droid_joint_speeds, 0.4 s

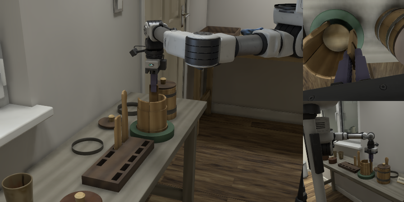R joints -57 91 90 111 -91 -89 116, 709 14 166, 0 -1 -100, 19 -98 1, 8. Torso joints 643. Base. Camera 229 1261 613, 34 -87 -35, -93 -37 0

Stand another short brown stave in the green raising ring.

[0.00, -0.02, 0.02, 0.00, 0.03, 0.01, 0.00, 1.00, 0.000, 0.000, 0.000, 0.000]
